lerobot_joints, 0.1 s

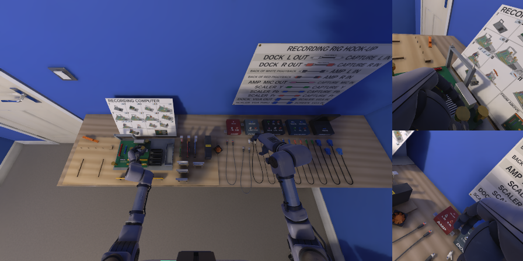R joints -7 27 123 29 -75 0, 432 -330 246, 0 0 -100, 96 26 0, 62, tips 15 8 124, 24 85 125, 5 85 125, -11 40 66, -27 38 59. L joints -12 6 86 -31 -31 118, 462 351 97, 67 -31 -68, -27 -95 17, 9, tips 14 -29 124, 22 -62 125, 5 -45 63, -12 -43 56, -28 -40 51. Torso joints 776. Base. Head 0 66. Camera 220 0 926, 41 0 -91, 0 -100 0
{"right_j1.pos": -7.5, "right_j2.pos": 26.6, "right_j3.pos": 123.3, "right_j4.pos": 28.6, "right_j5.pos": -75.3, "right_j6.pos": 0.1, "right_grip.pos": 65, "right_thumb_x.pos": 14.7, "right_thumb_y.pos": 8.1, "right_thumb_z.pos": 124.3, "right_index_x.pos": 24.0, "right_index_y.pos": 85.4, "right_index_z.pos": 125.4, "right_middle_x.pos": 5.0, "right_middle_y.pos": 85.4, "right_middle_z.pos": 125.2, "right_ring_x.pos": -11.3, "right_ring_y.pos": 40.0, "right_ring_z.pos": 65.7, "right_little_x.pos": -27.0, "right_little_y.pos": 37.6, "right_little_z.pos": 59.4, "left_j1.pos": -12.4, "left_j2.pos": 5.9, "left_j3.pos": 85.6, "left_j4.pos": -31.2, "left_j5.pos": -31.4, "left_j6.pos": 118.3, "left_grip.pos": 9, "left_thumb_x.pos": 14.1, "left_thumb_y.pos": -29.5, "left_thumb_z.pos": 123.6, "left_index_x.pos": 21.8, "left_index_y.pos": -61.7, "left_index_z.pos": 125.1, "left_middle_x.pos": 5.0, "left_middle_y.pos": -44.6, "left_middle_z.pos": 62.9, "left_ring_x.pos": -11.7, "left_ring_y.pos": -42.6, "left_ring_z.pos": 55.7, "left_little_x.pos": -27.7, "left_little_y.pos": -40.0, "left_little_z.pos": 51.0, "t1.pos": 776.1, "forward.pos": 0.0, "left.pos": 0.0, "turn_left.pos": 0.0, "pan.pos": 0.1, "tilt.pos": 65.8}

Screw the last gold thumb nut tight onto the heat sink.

{"right_j1.pos": -7.5, "right_j2.pos": 26.5, "right_j3.pos": 123.3, "right_j4.pos": 28.6, "right_j5.pos": -75.3, "right_j6.pos": 0.1, "right_grip.pos": 64, "right_thumb_x.pos": 14.8, "right_thumb_y.pos": 8.3, "right_thumb_z.pos": 124.3, "right_index_x.pos": 24.2, "right_index_y.pos": 85.4, "right_index_z.pos": 125.4, "right_middle_x.pos": 5.0, "right_middle_y.pos": 85.2, "right_middle_z.pos": 125.2, "right_ring_x.pos": -11.3, "right_ring_y.pos": 40.0, "right_ring_z.pos": 65.8, "right_little_x.pos": -27.1, "right_little_y.pos": 37.7, "right_little_z.pos": 59.3, "left_j1.pos": -12.4, "left_j2.pos": 5.9, "left_j3.pos": 85.5, "left_j4.pos": -31.5, "left_j5.pos": -31.3, "left_j6.pos": 118.5, "left_grip.pos": 0, "left_thumb_x.pos": 19.6, "left_thumb_y.pos": -54.7, "left_thumb_z.pos": 114.5, "left_index_x.pos": 19.9, "left_index_y.pos": -39.1, "left_index_z.pos": 115.3, "left_middle_x.pos": 5.0, "left_middle_y.pos": -44.6, "left_middle_z.pos": 62.8, "left_ring_x.pos": -11.6, "left_ring_y.pos": -42.6, "left_ring_z.pos": 55.7, "left_little_x.pos": -27.5, "left_little_y.pos": -40.0, "left_little_z.pos": 51.0, "t1.pos": 776.1, "forward.pos": 0.0, "left.pos": 0.1, "turn_left.pos": 0.0, "pan.pos": 0.1, "tilt.pos": 65.8}
